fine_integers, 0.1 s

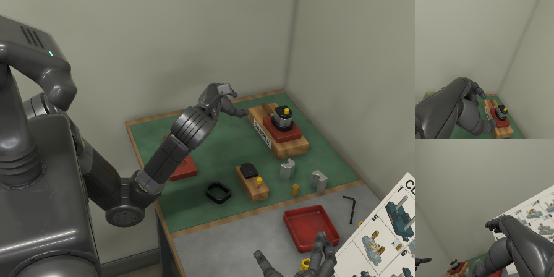R 395 -125 279, 34 93 -13, 89 -27 36, 96, tips 15 -12 123, 21 106 124, 4 106 125, -13 107 122, -28 104 102. L 469 304 292, 84 19 -51, 8 -97 -22, 32, tips 15 -14 124, 16 -77 125, 6 -43 74, -10 -40 66, -22 -39 60. Base. Camera 86 -552 955, 26 72 -64, 94 -33 0
39498,-12456,27917,-14128,-14538,-16134,9600,1494,-1204,12306,2112,10564,12424,394,10632,12532,-1255,10668,12163,-2814,10436,10223,46915,30361,29177,-25443,487,-14069,3162,1524,-1353,12442,1551,-7684,12528,599,-4347,7430,-978,-4049,6626,-2150,-3942,5984,0,0,0

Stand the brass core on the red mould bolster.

39502,-12486,27877,-14135,-14532,-16117,9600,1492,-1200,12307,2112,10562,12425,393,10631,12533,-1256,10666,12164,-2815,10434,10224,49628,27702,24557,-26990,805,-12832,2964,1524,-1253,12442,1551,-7569,12524,600,-4346,7419,-979,-4051,6607,-2133,-3943,5980,-11,8,0
